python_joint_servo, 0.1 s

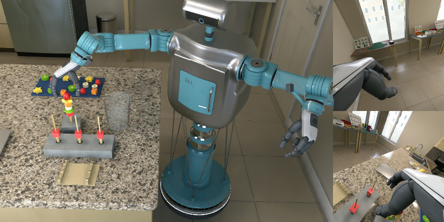R joints 100 40 -65 81 51 -98 80, 639 -306 243, 17 18 -97, 69 -72 -1, 66, tips 15 6 125, 21 87 126, 4 87 125. L joints 84 95 -44 104 84 -78 63, 456 509 291, 34 -37 -87, -73 -68 0, 14, tips 15 -27 124, 15 -67 125, 7 -44 74. Torso joints 299. Base. Camera 1266 604 991, -65 -44 -62, -59 81 4
right.servo_j([1.747, 0.702, -1.137, 1.414, 0.898, -1.711, 1.401])
right.gripper.move(0.066)
right.move_thumb(0.015, 0.006, 0.125)
right.move_index(0.021, 0.087, 0.126)
right.move_middle(0.004, 0.087, 0.125)
left.servo_j([1.467, 1.650, -0.768, 1.813, 1.466, -1.355, 1.096])
left.gripper.move(0.014)
left.move_thumb(0.015, -0.027, 0.124)
left.move_index(0.015, -0.067, 0.125)
left.move_middle(0.007, -0.044, 0.074)
torso.move(0.299)
base.move(0.000, 0.000, 0.000)

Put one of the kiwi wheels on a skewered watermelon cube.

right.servo_j([1.722, 0.868, -1.093, 1.495, 0.969, -1.657, 1.248])
left.servo_j([1.466, 1.650, -0.768, 1.815, 1.465, -1.354, 1.097])
left.move_index(0.016, -0.066, 0.125)
left.move_middle(0.006, -0.044, 0.074)
